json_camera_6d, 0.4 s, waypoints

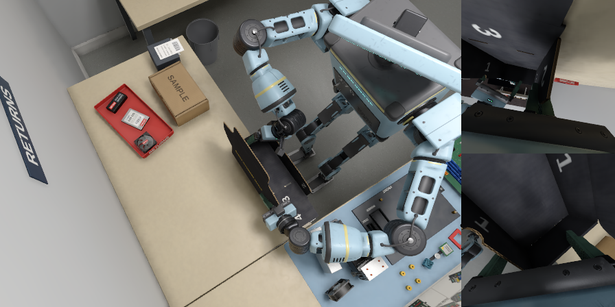R 126 -48 1174, -39 28 88, -91 5 -42, 109. L 124 156 1087, -47 -61 64, -86 48 -18, 2. Base. Camera 1958, 0 -35 -94
{"right": {"position": [0.126, -0.048, 1.174], "rotation": [0.157, 0.959, -0.236, -0.907, 0.046, -0.418], "gripper": 0.109}, "left": {"position": [0.124, 0.156, 1.087], "rotation": [0.199, 0.634, 0.747, -0.858, 0.481, -0.179], "gripper": 0.002}, "base": [0.000, 0.000, 0.000]}

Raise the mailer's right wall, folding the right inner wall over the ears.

{"right": {"position": [0.124, -0.052, 1.174], "rotation": [0.113, 0.965, -0.238, -0.917, 0.009, -0.398], "gripper": 0.108}, "left": {"position": [0.126, 0.163, 1.087], "rotation": [0.194, 0.631, 0.751, -0.859, 0.479, -0.181], "gripper": 0.000}, "base": [0.000, 0.000, 0.000]}
